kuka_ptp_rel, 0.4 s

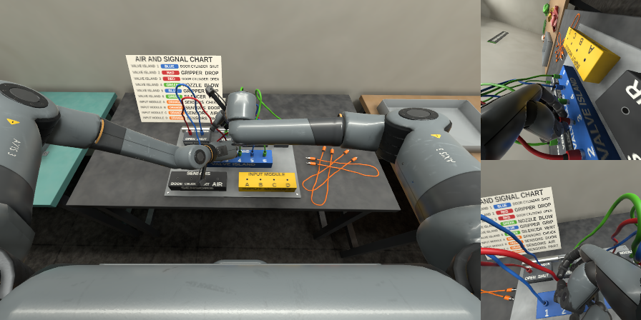R joints 66 36 -83 100 39 -55 133, 590 94 205, -2 65 -76, 86 -37 -34, 0, tips 18 36 108, 24 52 110, 6 45 63, -14 43 56. L joints 77 48 -123 94 -44 -25 94, 556 53 90, 61 8 -79, -21 98 -6, 6, tips 17 -38 123, 25 -60 125, 6 -61 124, -16 -81 121. Torso joints 773. Base. Head 0 57. Camera 120 0 714, 54 0 -84, 0 -100 0

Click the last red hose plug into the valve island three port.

R: PTP_REL {A1 -0.16, A2 0.06, A3 -0.03, A4 -0.41, A5 0.15, A6 0.50, A7 -0.30}
L: PTP_REL {A1 -7.12, A2 2.33, A3 10.38, A4 -4.96, A5 -14.28, A6 10.71, A7 11.03}
L: GRIP(0.0)
SET_torso({t1 1.1})
